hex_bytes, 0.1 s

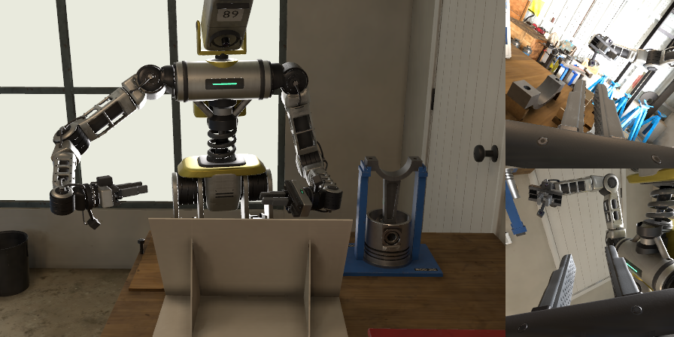R -308 546 1551, 88 0 48, -48 9 87, 36. L 34 590 1586, -94 -12 -33, -27 -35 90, 12. Base. Camera 737, 0 30 95, 100 0 0

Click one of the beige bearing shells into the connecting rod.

800800800800800800AC77C183288E6C06E8946E50800800800
